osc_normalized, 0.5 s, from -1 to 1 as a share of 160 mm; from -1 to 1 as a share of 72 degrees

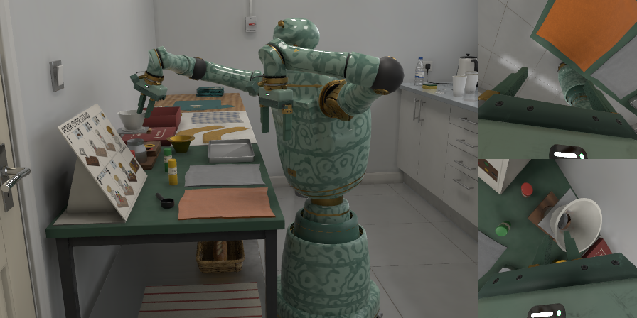R 635 -256 208, 25 -30 -92, 56 -74 38, 26. L 419 332 214, 0 0 -100, 0 -100 0, 110. Base. Camera 1085 1500 492, -41 -87 -25, -90 43 -2

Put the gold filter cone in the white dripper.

[-0.470, -0.073, 0.062, 0.001, 0.005, -0.128, 0.17, 0.000, 0.000, 0.000, 0.000, 0.000, 0.000, -1.00, 0.000, 0.000, 0.000]
